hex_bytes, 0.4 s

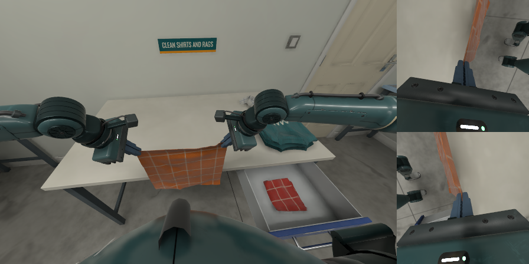R 93 348 315, -32 90 29, -11 -34 93, 2. L -200 337 270, 24 91 35, 11 34 -94, 2. Base. Head -7 43. Camera 1380, 0 68 73, 100 0 0

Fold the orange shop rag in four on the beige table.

7A39A19467B28117EDFFF7A86499418497EF81EFFF800800800800800
